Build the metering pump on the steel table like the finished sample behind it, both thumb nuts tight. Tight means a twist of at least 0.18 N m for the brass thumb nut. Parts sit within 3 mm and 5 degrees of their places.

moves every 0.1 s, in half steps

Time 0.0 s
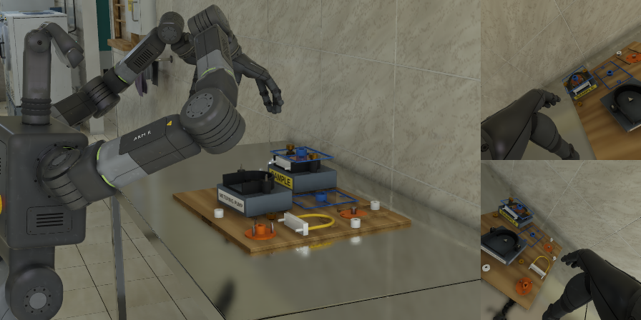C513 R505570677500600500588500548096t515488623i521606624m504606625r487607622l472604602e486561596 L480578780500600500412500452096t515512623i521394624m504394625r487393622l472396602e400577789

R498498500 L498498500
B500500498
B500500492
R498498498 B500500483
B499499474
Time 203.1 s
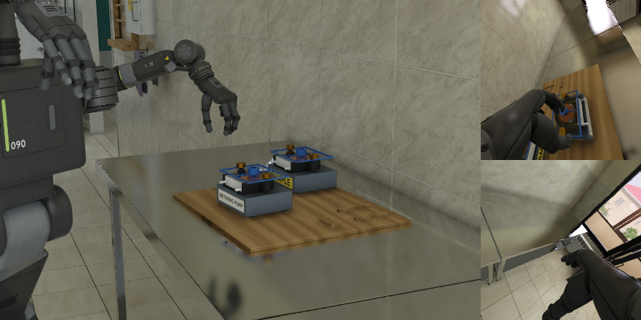C513 R431537549500600500576500435096t515488623i521606624m504606625r487607622l472604602e352533540 L486595748501600500422501562048t515485624i524422626m506422625r490460566l478461560e398570781

hold
hold
hold
hold
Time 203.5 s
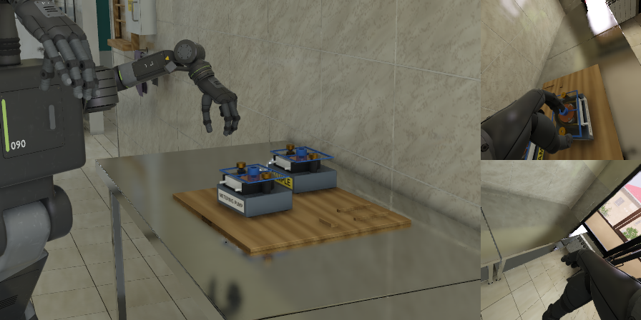C513 R431537549500600500576500435096t515488623i521606624m504606625r487607622l472604602e352533540 L486595748501600500422501562048t515485624i524422626m506422625r490460566l478461560e397570781

hold
hold
hold
hold
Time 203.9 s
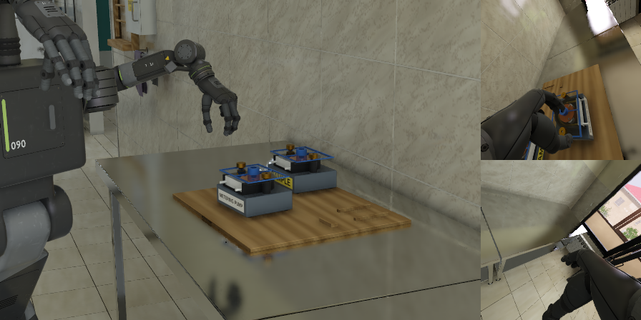C513 R431537549500600500576500435096t515488623i521606624m504606625r487607622l472604602e352533540 L486595748501600500422501562048t515485624i524422626m506422625r490460566l478461560e398570781

hold
hold
hold
hold
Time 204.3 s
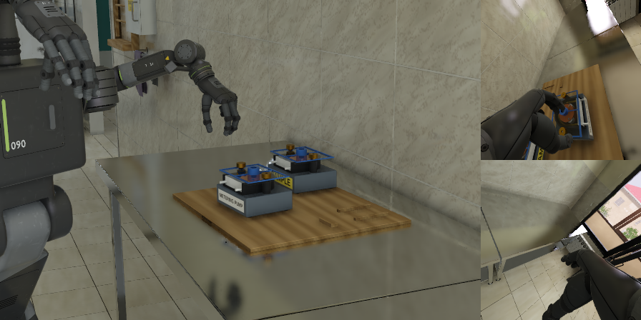C513 R431537549500600500576500435096t515488623i521606624m504606625r487607622l472604602e352533540 L486595748501600500422501562048t515485624i524422626m506422625r490460566l478461560e398570781

done
